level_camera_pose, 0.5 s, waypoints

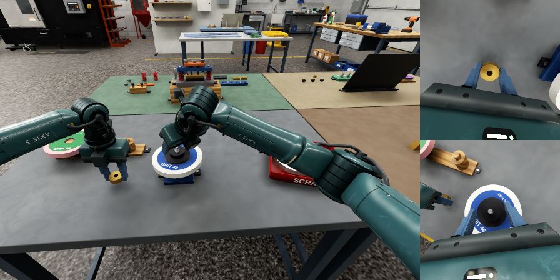R -96 334 435, -37 81 45, 77 0 63, 62. L -278 418 394, 0 100 0, 100 0 2, 39. Base. Head -4 36. Camera 1314, 0 59 81, 100 0 0
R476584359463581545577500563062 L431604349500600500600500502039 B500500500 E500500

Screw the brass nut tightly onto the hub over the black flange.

R495572348462580547577500563062 L448580353500600500573501568000 E499500
